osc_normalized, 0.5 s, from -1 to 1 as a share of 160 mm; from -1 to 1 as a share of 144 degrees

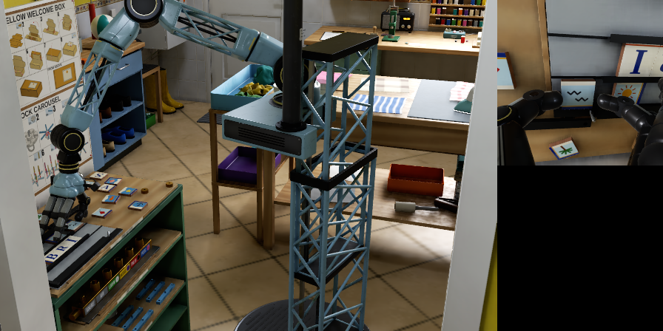R 509 578 31, -3 12 -99, -29 95 12, 48, tips 0 -37 158, 30 116 163, 0 35 160, -30 116 165. Base. Camera -979 1643 978, 55 -74 -40, -80 -59 -1

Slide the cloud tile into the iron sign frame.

[-0.129, 0.438, 0.000, 0.000, 0.000, 0.000, 0.35, 0.000, -0.007, 0.000, 0.000, 0.000, 0.000, 0.000, 0.000, 0.000, 0.000, 0.015, -0.007, 0.000, 0.000, 0.000]
